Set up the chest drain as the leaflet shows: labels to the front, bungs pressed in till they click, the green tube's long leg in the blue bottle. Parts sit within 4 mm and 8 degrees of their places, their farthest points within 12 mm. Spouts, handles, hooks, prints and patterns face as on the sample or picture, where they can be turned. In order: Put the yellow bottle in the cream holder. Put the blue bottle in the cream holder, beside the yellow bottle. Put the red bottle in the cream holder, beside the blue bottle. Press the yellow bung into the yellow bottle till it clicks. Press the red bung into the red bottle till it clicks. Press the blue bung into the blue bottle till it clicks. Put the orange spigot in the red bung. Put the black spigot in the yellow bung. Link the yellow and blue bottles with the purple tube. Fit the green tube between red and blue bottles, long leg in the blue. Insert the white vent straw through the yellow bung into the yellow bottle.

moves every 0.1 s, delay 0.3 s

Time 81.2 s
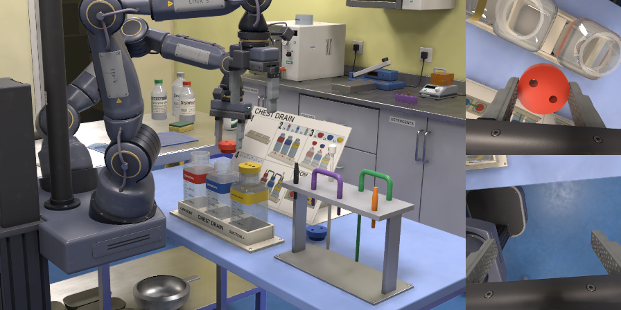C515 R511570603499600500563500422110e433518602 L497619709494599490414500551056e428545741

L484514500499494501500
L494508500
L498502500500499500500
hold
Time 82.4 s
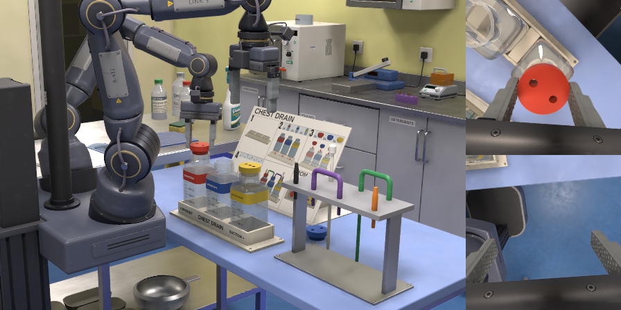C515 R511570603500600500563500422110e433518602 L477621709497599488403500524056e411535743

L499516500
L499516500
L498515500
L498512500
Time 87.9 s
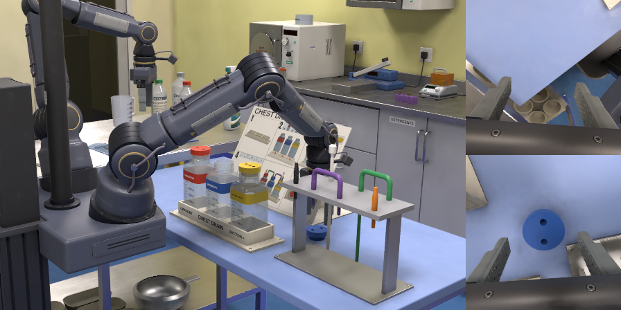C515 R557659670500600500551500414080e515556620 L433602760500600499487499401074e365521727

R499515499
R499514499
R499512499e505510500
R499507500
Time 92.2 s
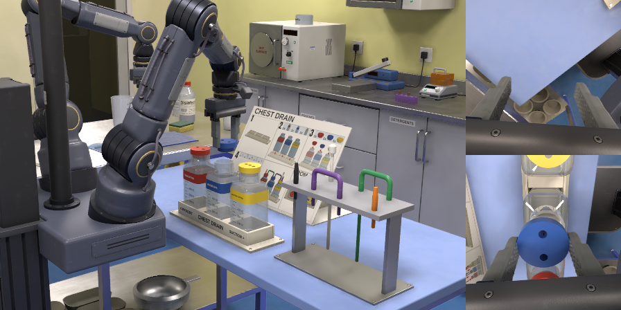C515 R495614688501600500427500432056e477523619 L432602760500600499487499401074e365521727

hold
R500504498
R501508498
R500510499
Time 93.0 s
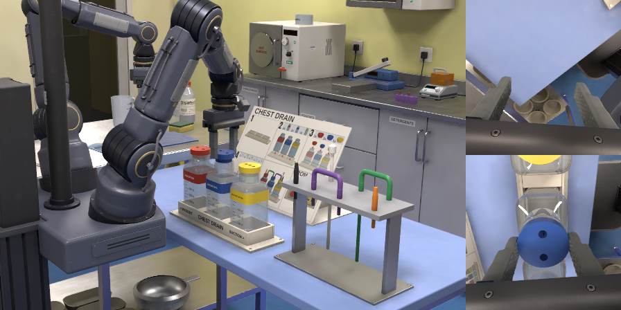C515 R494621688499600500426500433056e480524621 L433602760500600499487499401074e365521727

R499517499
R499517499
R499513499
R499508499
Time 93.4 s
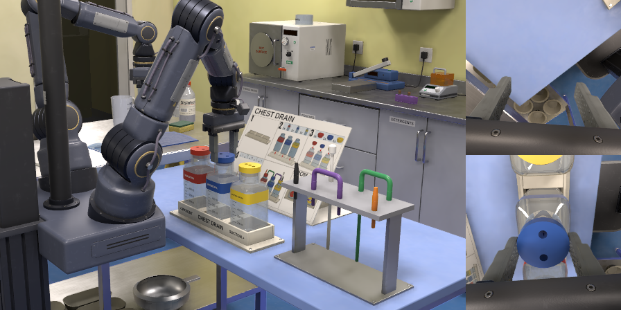C515 R494623688500600501426501433057e481524622 L432602760500600499487500401074e365521727

R499504499
R499499499
R499495499
R499494499
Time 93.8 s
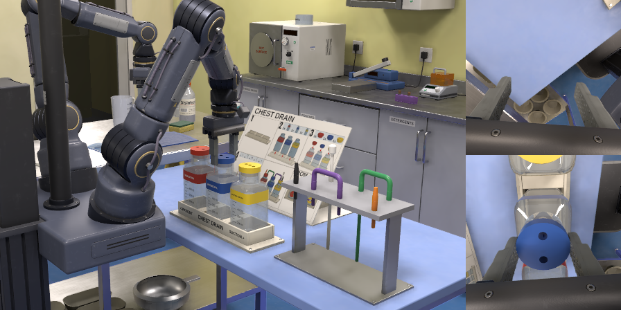C515 R494625688500600500426500433056e481525622 L432602760500600499487499401074e365521727

hold
hold
hold
R499499499500500500518
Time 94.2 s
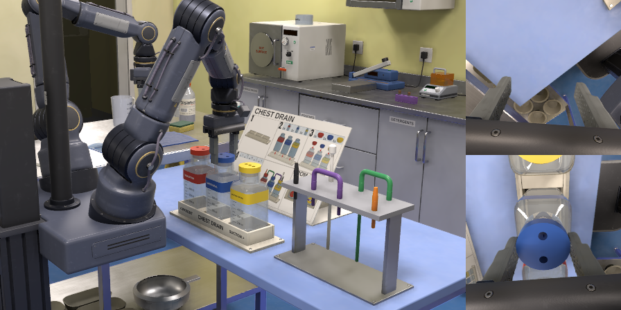C515 R494624688499600500426500433056e481525622 L433602760500600499487499401074e365521727

hold
hold
hold
hold
hold
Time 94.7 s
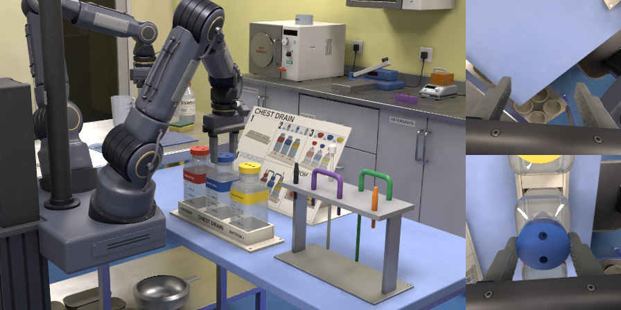C515 R494624688500600500426500433060e481525622 L433602760500600499487499401074e365521727

R500497499
R501484498
R504469494
R514462482500498499500
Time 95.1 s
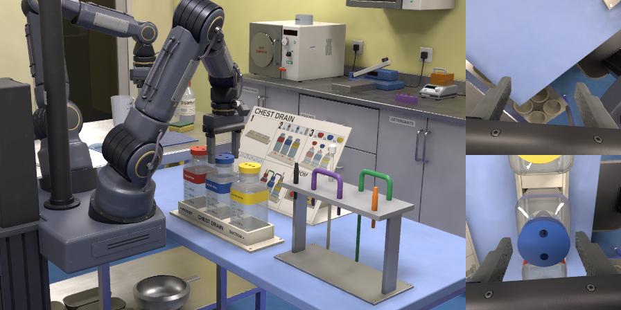C515 R494624688499600500426500433074e481525622 L433602760500600499487499401074e365521727

R525463468500495499500
R534472458500494500500
R539480452499494500500
R540485451499494500500
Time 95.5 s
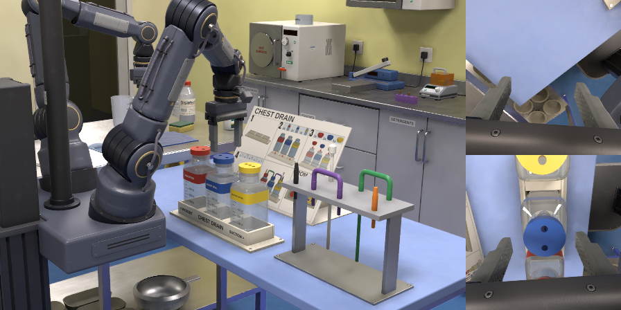C515 R497613684500600500426500432074e476523615 L433602760500600499487499401074e365521727

R541486450499493500500
R540489450500493500500
R540490450500493500500
R541492450499493499500
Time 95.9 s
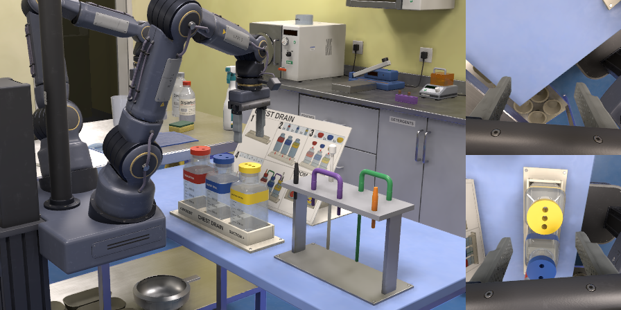C515 R513603665500600500433500426074e468521604 L433602760500600499487499401074e365521727

R541494450499493499500
R542496449500493500500
R542497449500493500500
R541500450499493499500
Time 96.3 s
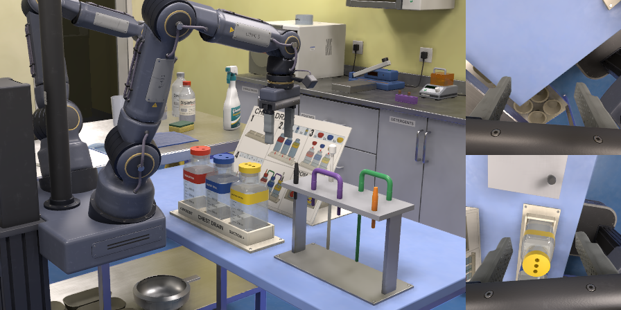C515 R530598643500600500441500419074e467521602 L433602760500600499487499401074e365521727

R541502449499493499500
R541504449500493499500
R541505450500493499500e535520496
R540507451499493500500e538525493
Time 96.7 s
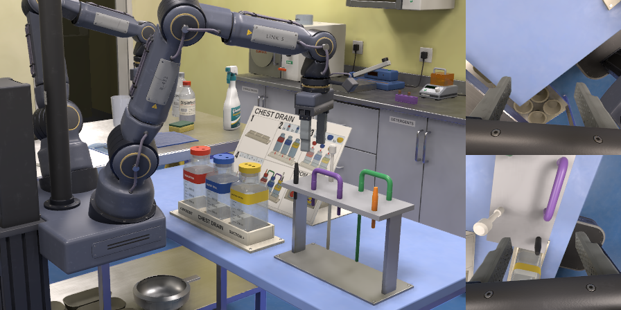C515 R549597621500600500450500414074e474524603 L433602760500600499487499401074e365521727

R538509454499494500500
R530514464500495499500
R520518475500496499500 L499500500
R509512488
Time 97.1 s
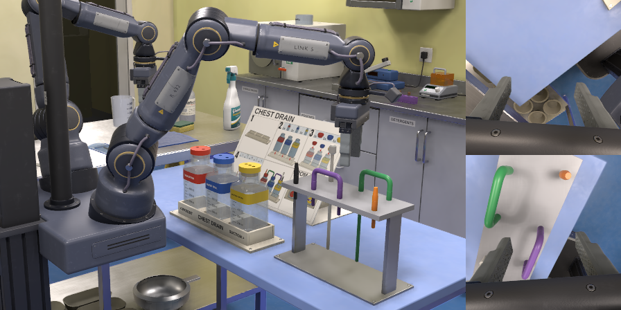C515 R564599602500600500458500409074e489532601 L433602760500600499487499401074e365521727

R502503497
hold
hold
hold
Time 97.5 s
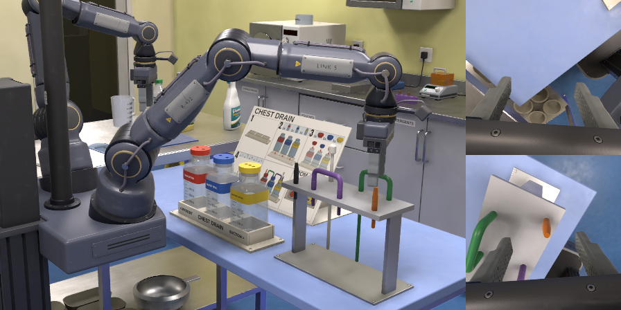C515 R576606587499600500464500407074e499541599 L433602760500600499487500401074e365521727

hold
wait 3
R498506499500500500460
R498513498500500500460
R498516498500500500460
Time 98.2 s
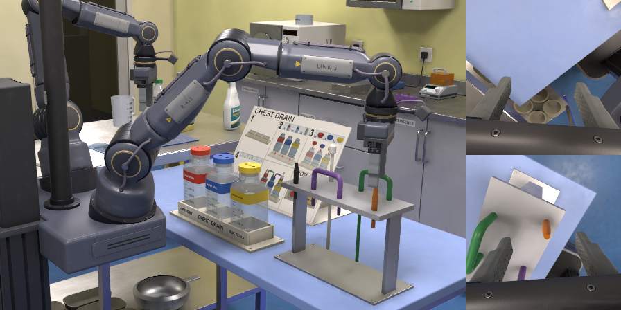C515 R576606587500600500464500407074e499541599 L433602760500600499487499401074e365521727

R498516498
R498516499500500499472
R498516499
R499514499
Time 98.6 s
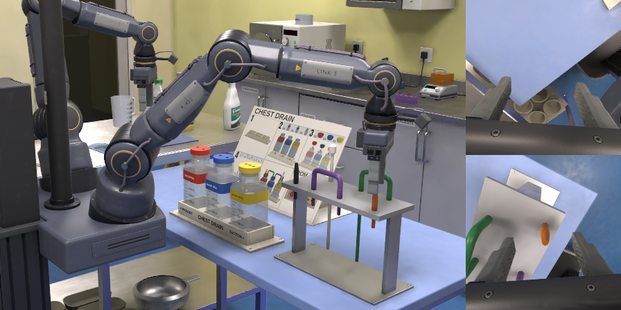C515 R576611587500600500464500407060e499542599 L433602760500600499487499401074e365521727

R499513500
R499508500
R498502500
hold
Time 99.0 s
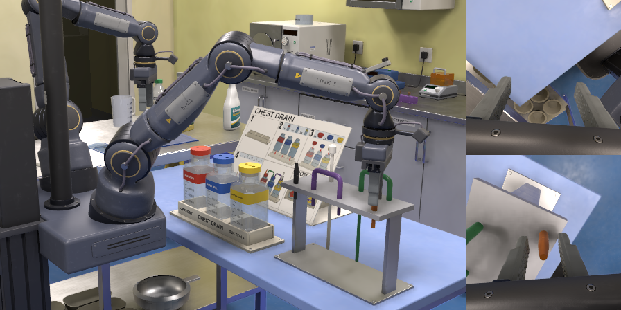C515 R576618586500600500464500407032e500543598 L433602760500600499487499401074e365521727

hold
R499499500
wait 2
R499499500500500500476
hold
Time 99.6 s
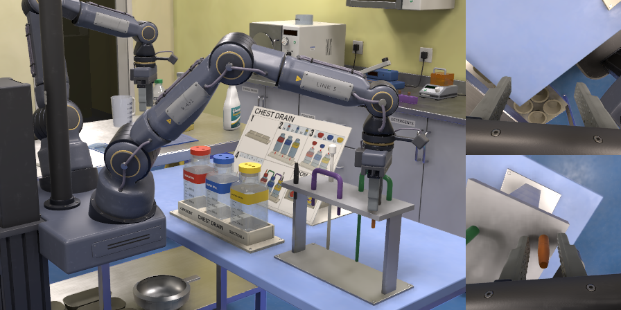C515 R576621586500600500464500407032e500543598 L433602760500600500487500401074e365521727

hold
hold
hold
hold
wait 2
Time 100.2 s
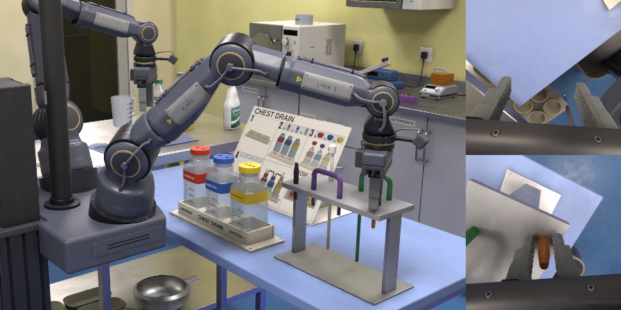C515 R576621586500600500464500407015e501543598 L433602760500600499487499401074e365521727

R498492500
R498481500
R498471500
R498467500
R499472500
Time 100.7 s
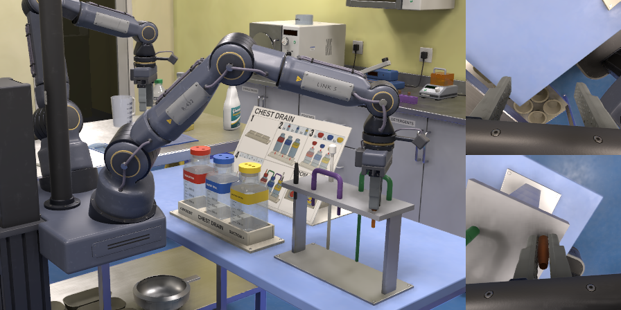C515 R576620586500600500464500407012e500543598 L433602760500600500487499401074e365521727

R499486500
hold
hold
hold
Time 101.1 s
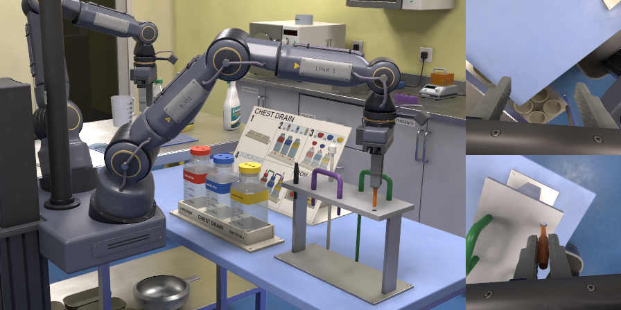C515 R576607586500600500464500407012e499541599 L433602760500600500487500401074e365521727

hold
R487491505
R473483511
R456484518
R445492523
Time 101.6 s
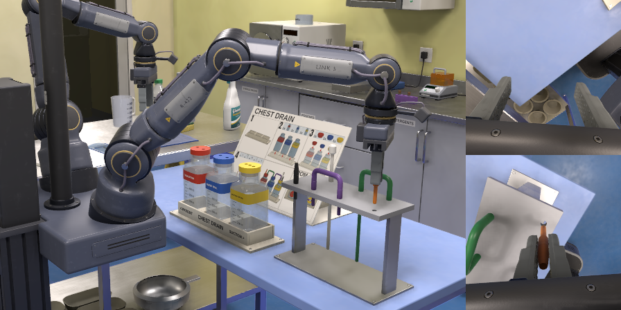C515 R576607586500600500464500407012e499541599 L433602760500600499487499401074e365521727

R441496527
R441498531
R442499536
R444499539
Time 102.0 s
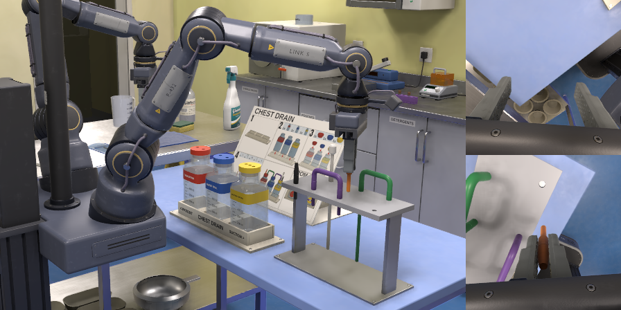C515 R559602594501600500464500407012e482528600 L433602760500600500487499401074e365521727

R449499542
R452500545
R456500549
R458499553
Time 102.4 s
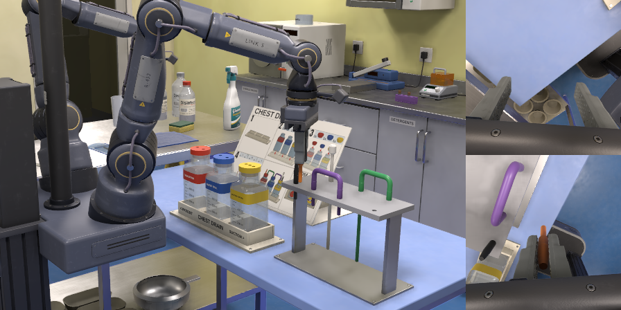C515 R535602609501600500464500407012e460520599 L433602760500600499487499401074e366521727

R462499555
R466499557
R468500558
R469499560
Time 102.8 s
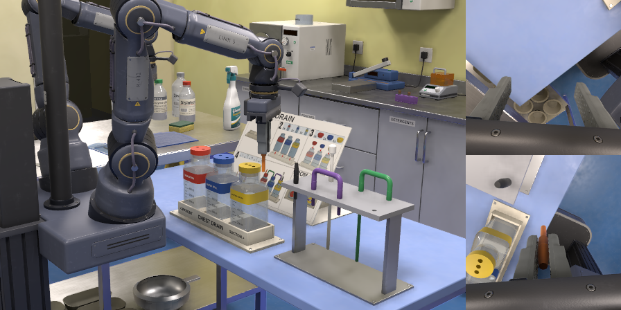C515 R516602630501600499464500407012e450519596 L433602760500600499487499401074e366521727

R470499559
R469499560
R469499560
R468499561e542508535
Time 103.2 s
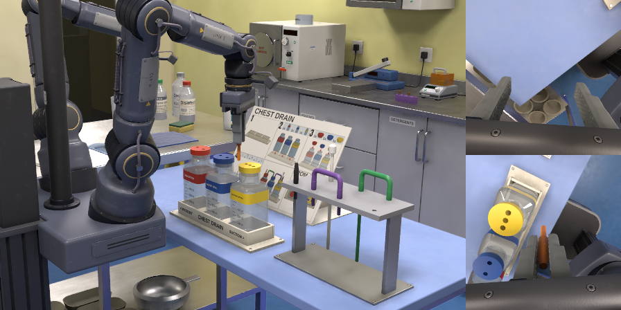C515 R503602655501600499464499407012e456520597 L433602760500600499487500401074e366521727

R469499559
R469500559
R470502556
R472505552
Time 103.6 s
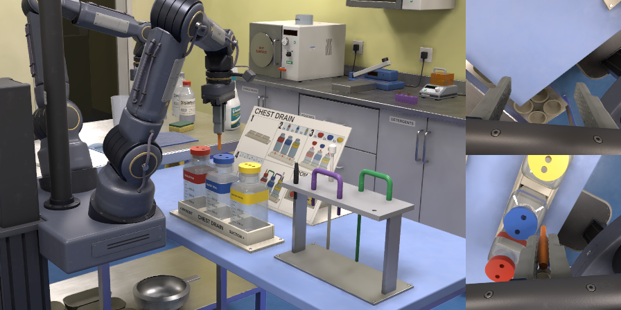C515 R490601681501600499464499407012e473522608 L433602760500600500487500401074e365521727

R480511538
R488515522
R495511509
hold
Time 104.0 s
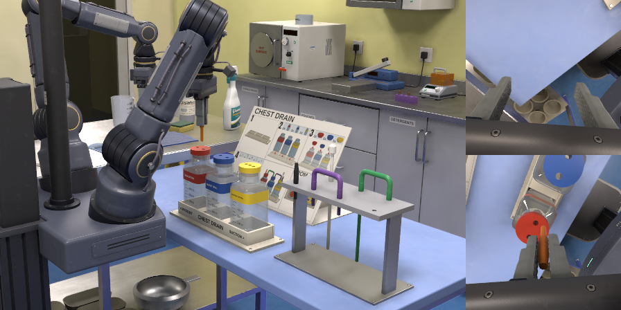C515 R477603706501600499464499407012e484527630 L433602760500600500487500401074e365521727

hold
hold
hold
hold
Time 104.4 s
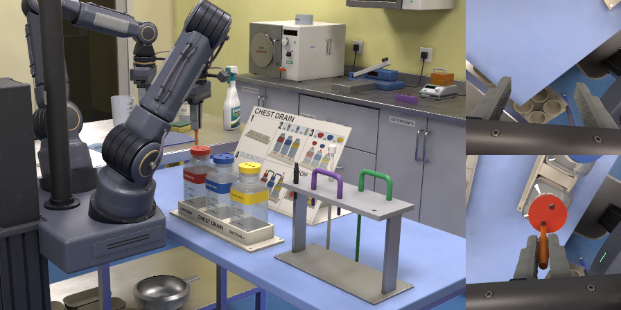C515 R474607712501600500464500407012e485529637 L433602760500600499487499401074e365521727

R501500497
hold
hold
hold
R500502499
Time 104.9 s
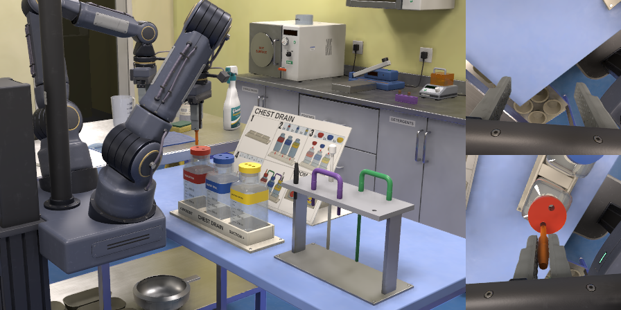C515 R475607712500600500464500407012e485529637 L433602760500600499487499401074e365521727

R500505499
R500507499
R500508499
R500511499e506504503
R500513499
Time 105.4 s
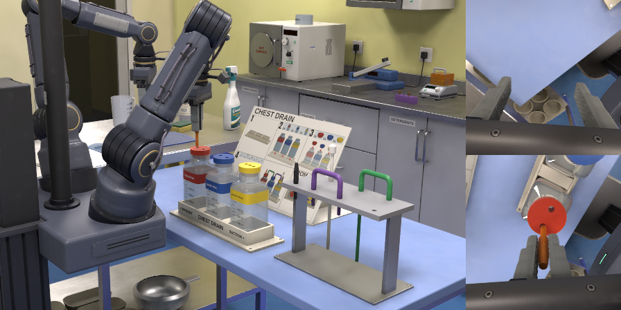C515 R475608712500600500464500407012e485529637 L433602760500600499487499401074e365521727

R500514499
R499514499
R499512499
R500509499
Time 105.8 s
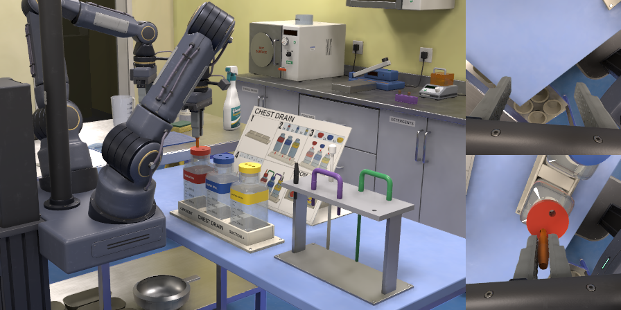C515 R475613712500600500464500407012e487530638 L433602760500600499487499401074e365521727

R500504499
hold
hold
R499500499500500500520
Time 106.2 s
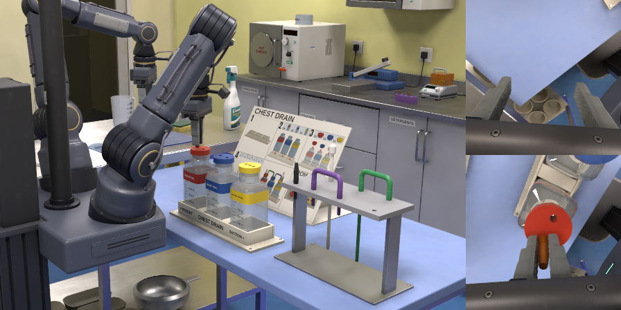C515 R475619712500600500464500407012e488531640 L433602760500600499487499401074e365521727

hold
hold
hold
hold
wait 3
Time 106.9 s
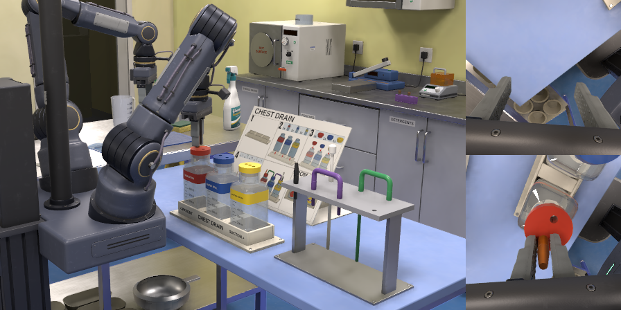C515 R475619712500600500464500407023e488531640 L433602760500600499487499401074e365521727

R500491498
R500477498
R502463495
R508454488
R519459476
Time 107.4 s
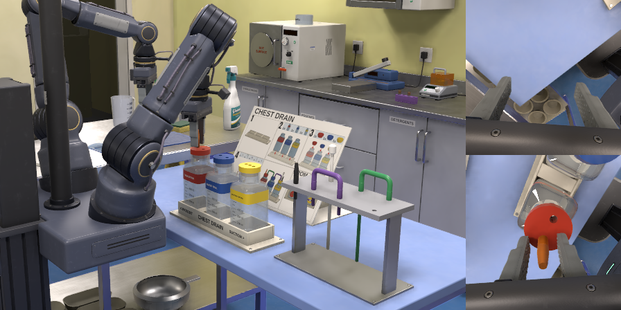C515 R475619712500600500464500407032e488531640 L433602760500600499487499401074e365521727

R530476463e494492460
R537490454e493494456
R539498452
R539501452
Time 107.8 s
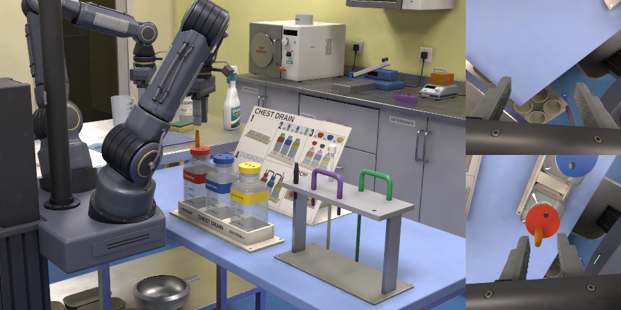C515 R479601707501600500464500407032e483527630 L433602760500600499487499401074e365521727

R539502451
R538502452
R538502453
R539502452
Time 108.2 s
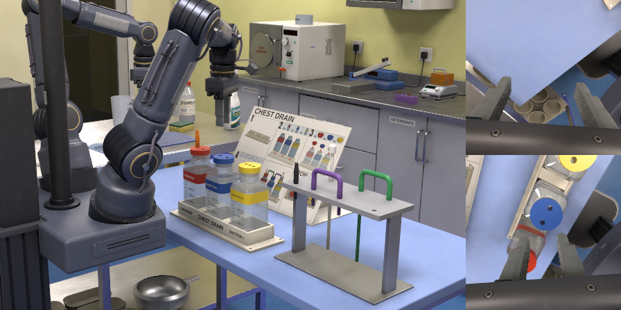C515 R496599686500600500464500407032e478524612 L433602760500600499487499401074e365521727

R540501451
R538501452
R538502452
R538506453
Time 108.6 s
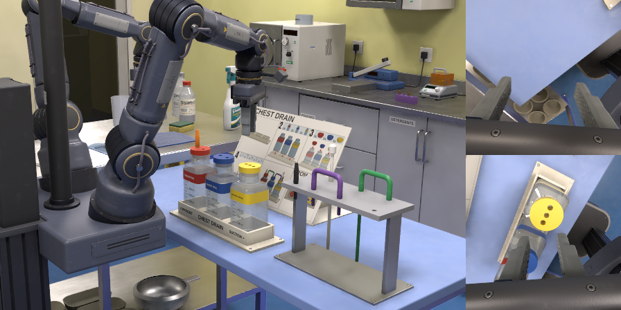C515 R513600665500600500464500407032e469522603 L433602760500600499487499401074e365521727

R538512454
R530523463
R518537476
R508541488
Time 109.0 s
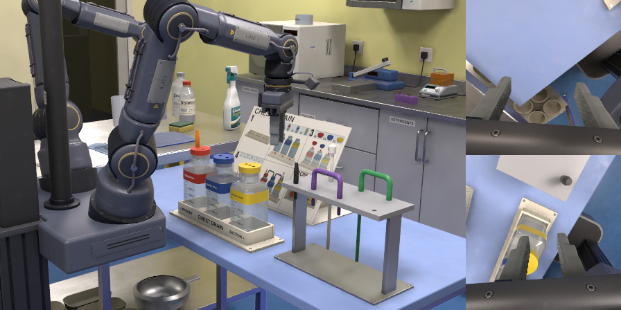C515 R529601644500600500464500407032e468522600 L433602760500600499487499401074e366521727

R502532496
R499519499
R498508501
hold
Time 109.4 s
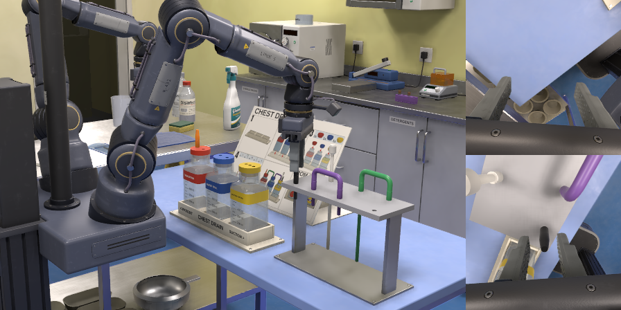C515 R539615633500600500464500407032e475525601 L433602760500600499487499401074e366521727

hold
hold
hold
hold
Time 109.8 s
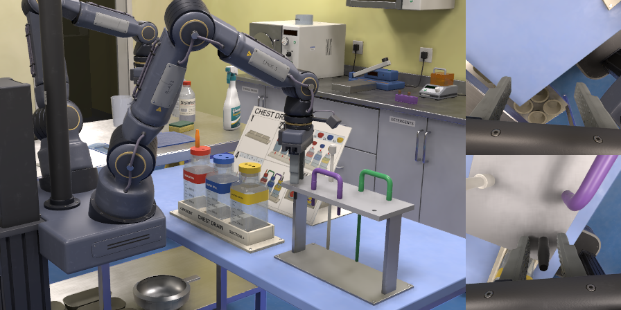C515 R539621633500600500464500407032e477525601 L433602760500600499487499401074e365521727

R498499500
hold
hold
hold
R499500500500500500477
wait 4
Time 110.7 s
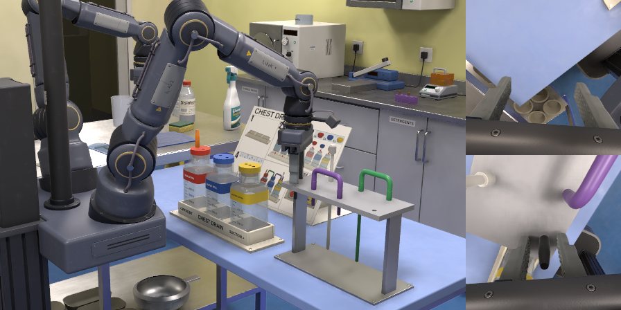C515 R538621633500600500464500407032e477525601 L433602760500600499487499401074e365521727

hold
hold
hold
R499492499500500500497
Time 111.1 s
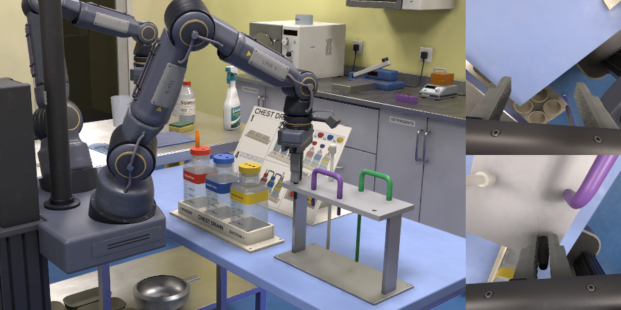C515 R538621633500600500464500407012e477525601 L433602760500600499487499401074e365521727

R499481499500500500497
R499472500500500500497
R499466500500500500497
R499473500500500500497
R499486500500500500504
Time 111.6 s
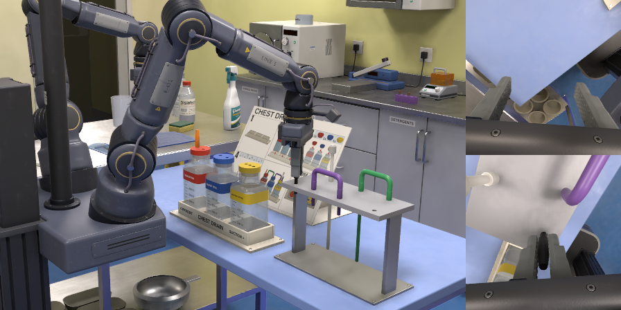C515 R539616633500600500464500407012e475525601 L433602760500600499487499401074e365521727

hold
hold
hold
hold
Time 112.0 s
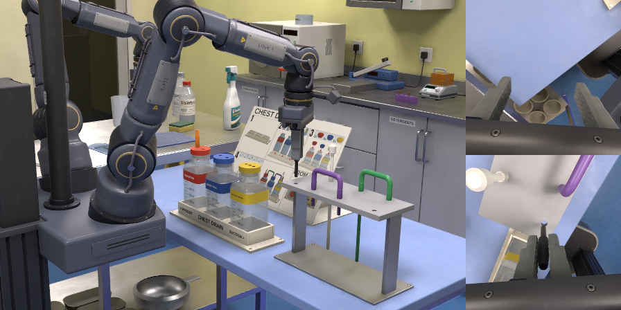C515 R538607633500600500464500407012e472523601 L433602760500600499487499401074e365521727

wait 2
R494491505
R487483513
R478485524
R470493534
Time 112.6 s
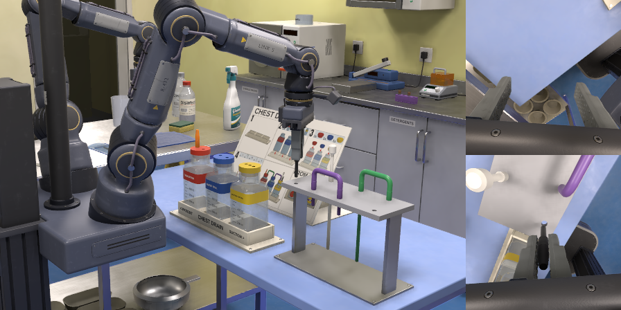C515 R538607633500600500464500407012e472523601 L433602760500600499487499401074e365521727

R465498540
R464499542
R466501538
R470505533
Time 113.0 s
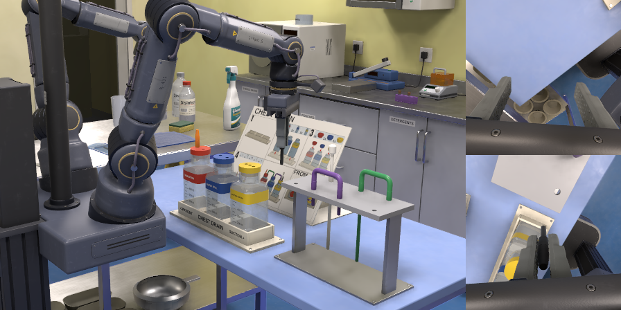C515 R528602645500600499464499407012e468522601 L433602760500600499487499401074e365521727

R480511522
R489514511
R495510504
hold
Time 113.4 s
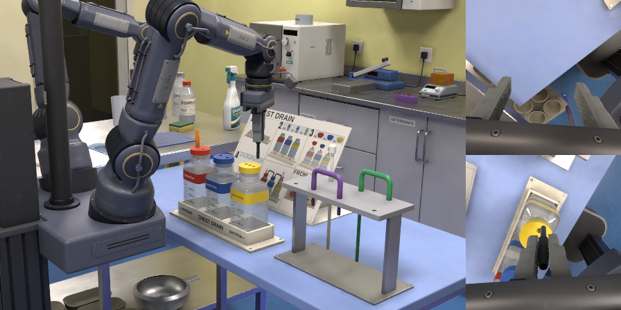C515 R515603661500600499464499407012e469522602 L433602760500600499487499401074e365521727

hold
hold
R500500499
hold
hold
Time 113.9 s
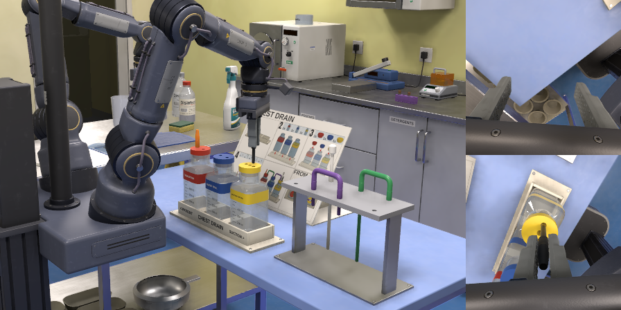C515 R514607663500600500464500407012e471522603 L433602760500600499487499401074e365521727

R500500499
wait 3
R498502499
R498505499e504502498
R499507499
R499509499
R499511499
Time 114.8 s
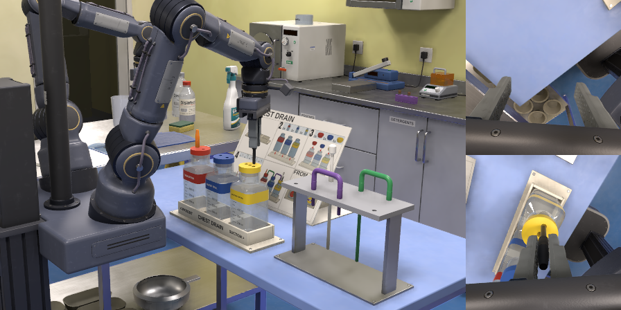C515 R514607663500600500464500407012e471522603 L433602760500600499487499401074e365521727

R499513499
R499514499
R499514500
R499512499
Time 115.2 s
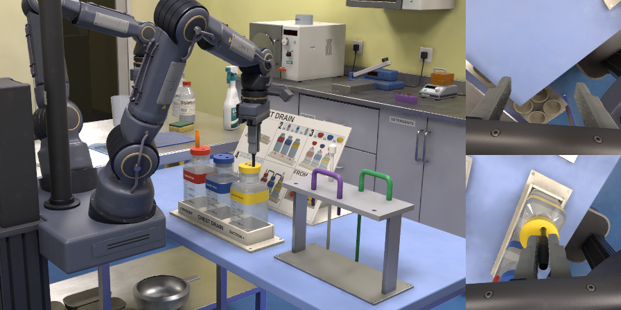C515 R514611663500600500464500407012e473523603 L433602760500600499487499401074e365521727

R499509499
hold
R499501499
hold
